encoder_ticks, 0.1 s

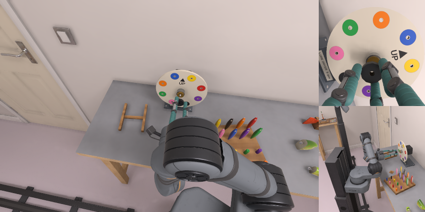R joints -10 -106 41 141 -120 105 -150, 379 359 163, 92 39 -5, -15 47 87, 35. Torso joints 721. Base. Camera 2 210 667, 51 33 -79, 55 -84 0
1929,842,2512,3656,686,3242,340,35,721,0,0,2048

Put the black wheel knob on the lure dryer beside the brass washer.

1921,878,2544,3658,640,3285,312,0,721,0,0,2048
